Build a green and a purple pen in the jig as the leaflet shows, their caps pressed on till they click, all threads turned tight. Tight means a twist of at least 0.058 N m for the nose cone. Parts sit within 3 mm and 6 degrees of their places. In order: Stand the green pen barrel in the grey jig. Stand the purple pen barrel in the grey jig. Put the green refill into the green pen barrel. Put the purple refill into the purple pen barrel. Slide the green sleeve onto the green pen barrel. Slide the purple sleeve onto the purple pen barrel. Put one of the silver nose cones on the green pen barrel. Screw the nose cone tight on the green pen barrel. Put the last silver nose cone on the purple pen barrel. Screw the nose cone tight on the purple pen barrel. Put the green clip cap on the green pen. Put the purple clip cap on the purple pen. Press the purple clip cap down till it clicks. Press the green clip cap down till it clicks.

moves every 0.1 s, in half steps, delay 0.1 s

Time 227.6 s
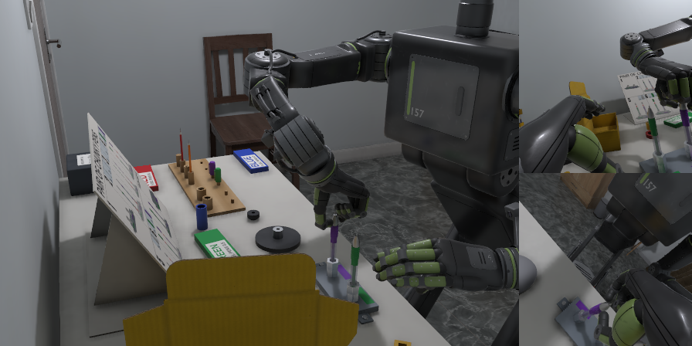C523 R532621466501600499568500573008t517530606i518564608m506544574r490540566l479539560e503563517 L553622427428562532570565531096t515512623i521394624m504394625r487393622l472396602e652639465

R499498503501436504500
R500498504501466502500
hold
hold
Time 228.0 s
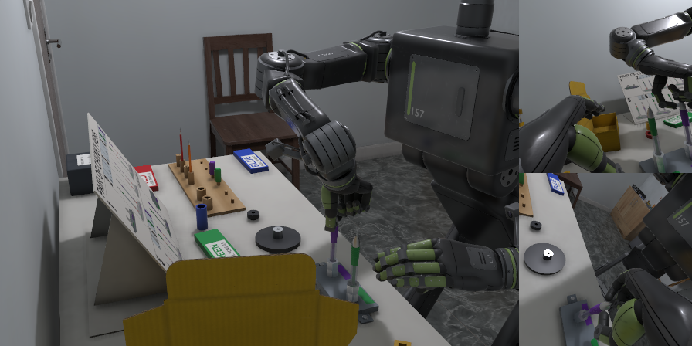C523 R532621467501600500543499590008t517530606i518564608m506544574r490540566l479539560e506562513 L553622427428562532570565531096t515512623i521394624m504394625r487393622l472396602e652639465

hold
Rt500505500i500495500
R501498502498502501500
Ri500495500
R501498502500504500500i500495500
